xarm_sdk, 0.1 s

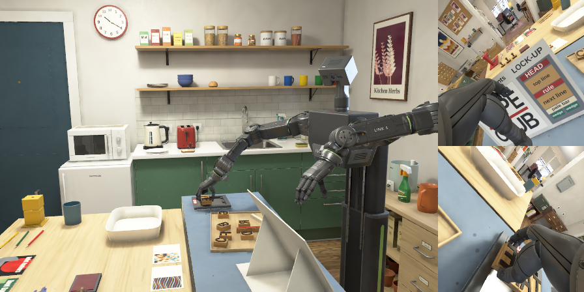R 567 -353 47, -4 -10 -99, 97 -26 -1, 45, tips 12 10 104, 20 67 105, 6 68 105, -8 36 47, -18 35 43. L 512 415 271, 0 0 -100, -100 0 0, 81, tips 13 10 103, 18 -89 104, 3 -90 105, -11 -90 102, -24 -88 86. Base. Camera 1171 1290 610, -38 -91 -16, -92 38 -1
right.set_servo_cartesian([567.3, -353.2, 47.2, -179.5, 6.3, 75.1])
right.set_gripper_position(471)
right.move_thumb(12.1, 10.4, 104.4)
right.move_index(20.0, 67.5, 105.3)
right.move_middle(5.5, 67.8, 105.2)
right.move_ring(-8.2, 35.8, 46.9)
right.move_little(-18.4, 35.4, 43.0)
left.set_servo_cartesian([511.7, 415.2, 270.7, 179.9, -0.1, -89.8])
left.set_gripper_position(850)
left.move_thumb(12.6, 10.4, 103.3)
left.move_index(17.7, -89.0, 104.3)
left.move_middle(3.4, -89.5, 105.2)
left.move_ring(-10.6, -90.1, 102.1)
left.move_little(-23.7, -87.9, 85.7)
base.move(0.0, 0.0, 0.0)

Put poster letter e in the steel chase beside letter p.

right.set_servo_cartesian([565.4, -360.4, 45.7, -179.5, 6.2, 75.1])
right.set_gripper_position(314)
right.move_thumb(14.0, 31.3, 100.4)
right.move_index(19.0, 56.5, 103.6)
right.move_middle(5.1, 58.2, 103.2)
right.move_ring(-8.3, 35.2, 47.3)
right.move_little(-18.2, 35.4, 43.1)
left.set_servo_cartesian([511.3, 415.2, 270.9, 180.0, -0.1, -89.8])
